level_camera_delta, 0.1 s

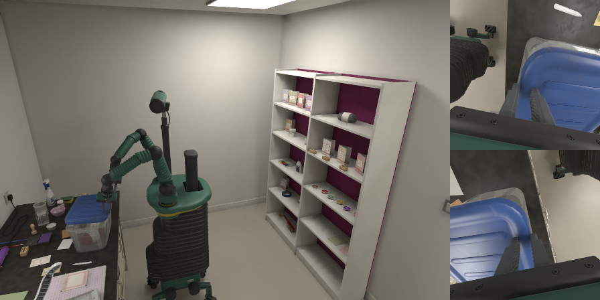R -796 975 1682, -9 91 -41, 95 20 23, 22. L -748 964 1487, -25 94 22, -95 -20 -23, 22. Base. Camera 1210, 0 35 94, 100 -1 0

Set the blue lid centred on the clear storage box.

R500514498500499500493 L501516498500500501493 B500500500
